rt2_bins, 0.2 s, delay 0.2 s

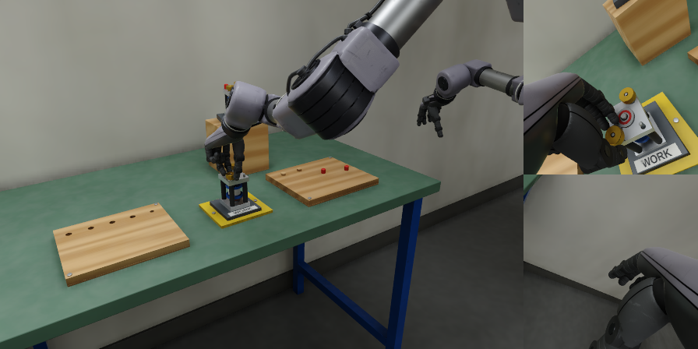R 612 -203 945, 4 -22 -98, 99 -12 7, 96, tips 15 -12 123, 26 105 124, 5 106 125, -16 106 122, -40 102 103. L 401 542 972, -1 -1 -100, -94 -34 2, 29, tips 15 -25 125, 22 -69 125, 5 -69 125, -11 -40 65, -27 -38 59. Base. Camera -517 721 1365, 88 -25 -40, -28 -96 -3

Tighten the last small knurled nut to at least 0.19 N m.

0 128 128 128 128 128 128 0 128 128 128 128 128 128 128 128 128 128 128 128 128 128 128 128 128 127 127 129 216 178 128 128 128 128 128 128 128 128 128 128 128 128 128 128 128 128 128 128
